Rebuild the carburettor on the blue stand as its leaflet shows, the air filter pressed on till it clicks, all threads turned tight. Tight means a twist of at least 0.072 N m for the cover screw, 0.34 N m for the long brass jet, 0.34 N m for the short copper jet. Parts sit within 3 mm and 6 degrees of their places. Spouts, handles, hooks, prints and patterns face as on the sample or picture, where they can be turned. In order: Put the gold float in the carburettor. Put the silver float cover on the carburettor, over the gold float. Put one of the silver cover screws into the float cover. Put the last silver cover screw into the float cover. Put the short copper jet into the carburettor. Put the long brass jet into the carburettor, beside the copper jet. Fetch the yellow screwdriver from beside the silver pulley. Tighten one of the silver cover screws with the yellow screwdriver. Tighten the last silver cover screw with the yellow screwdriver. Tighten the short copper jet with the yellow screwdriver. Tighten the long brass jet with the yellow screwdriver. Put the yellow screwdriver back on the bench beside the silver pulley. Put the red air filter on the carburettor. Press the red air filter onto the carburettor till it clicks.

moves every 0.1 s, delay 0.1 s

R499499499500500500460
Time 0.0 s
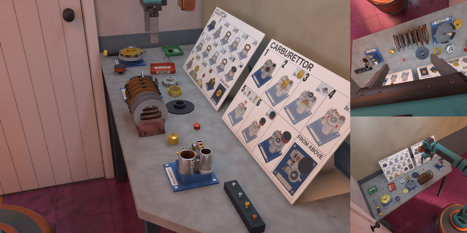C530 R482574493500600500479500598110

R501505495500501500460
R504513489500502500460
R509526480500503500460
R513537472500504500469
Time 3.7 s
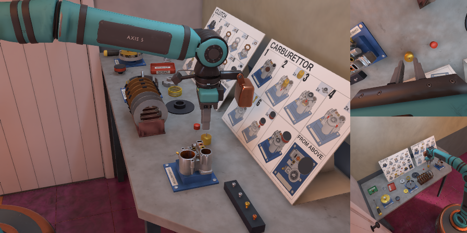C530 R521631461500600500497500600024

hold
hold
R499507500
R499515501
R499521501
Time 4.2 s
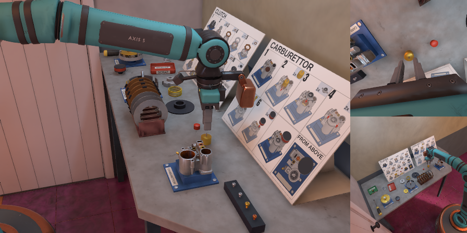C530 R522632461500600500497500600024

R499519501
R499512500
hold
hold
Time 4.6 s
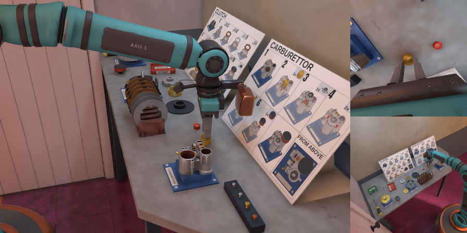C530 R522638462500600500497500600024

hold
hold
R499499500501500500476
hold
hold
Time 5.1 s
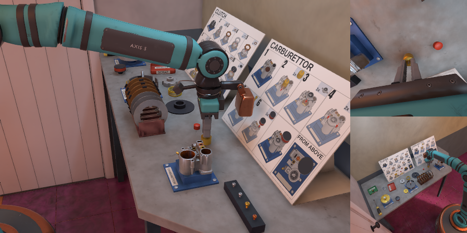C530 R522639462500600500497500600012

hold
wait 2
R499487499
R499474498
R496457491
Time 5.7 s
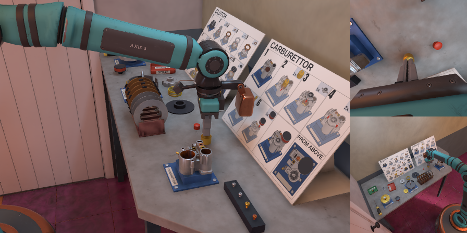C530 R522637461500600501497499600002

R492448483
R487449468
R483457456
R479468446
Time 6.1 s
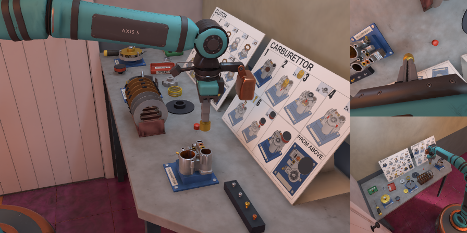C530 R519621455500600501497499600002

R476476441
R475480439
R475483439
R478488445
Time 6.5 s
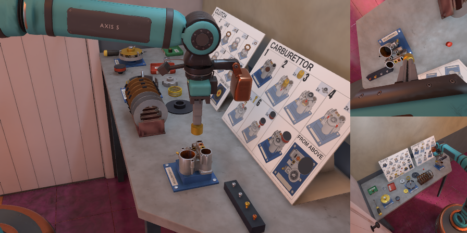C530 R512613435500600501497499600002

R481496453
R487507470
R493514485
R498514497
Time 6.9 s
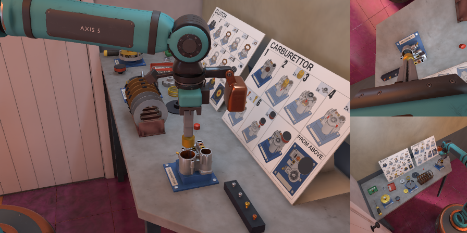C530 R506613421500600501497499600002

R499508500
hold
hold
hold
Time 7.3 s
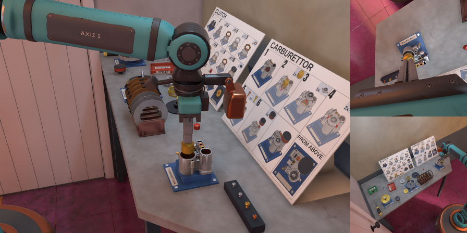C530 R506616420500600501497499600003

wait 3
R499498501
hold
hold
R499505501
R499512501
R499517501
R499519500
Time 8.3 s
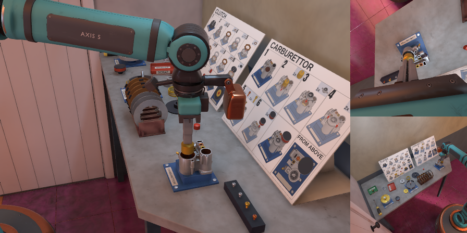C530 R506617420500600501497499600003

R499518500
R499518500
R499518501
R498517501
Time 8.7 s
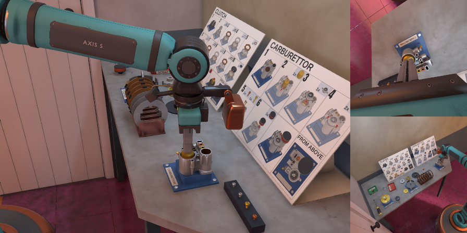C530 R506624420500600501497499600003

R499511501
hold
R499500500
hold
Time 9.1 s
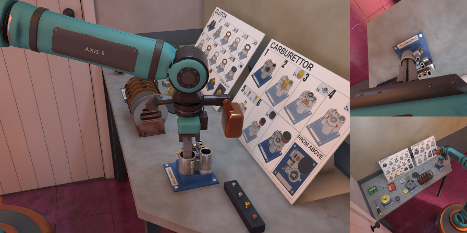C530 R506629420500600501497499600003

hold
R499499500
R499501500499500500500
R499503500
R499504501
R499503501
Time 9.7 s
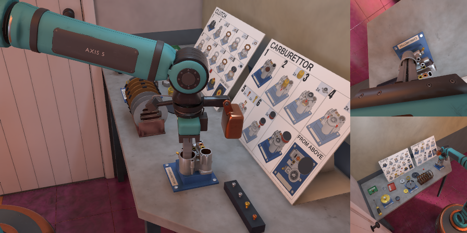C530 R506630420500600500497500600003

R499499500
hold
hold
R499499501
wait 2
R499499501500500500510
R499499501500500500506
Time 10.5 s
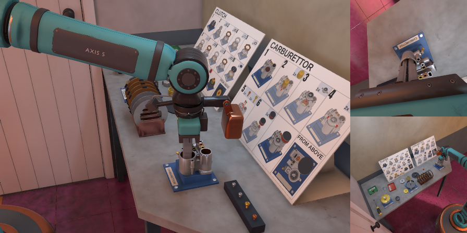C530 R506630420500600500497500600004

hold
hold
R499498500
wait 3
R499486500
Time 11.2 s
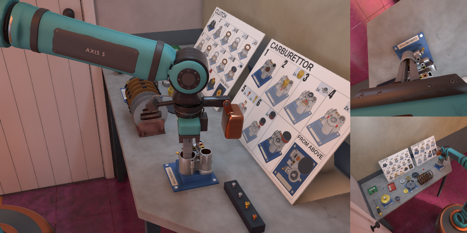C530 R506630420500600500497500600007

R499475503
R498467517501498498500
R496470534502496497500
R495480553503493495500
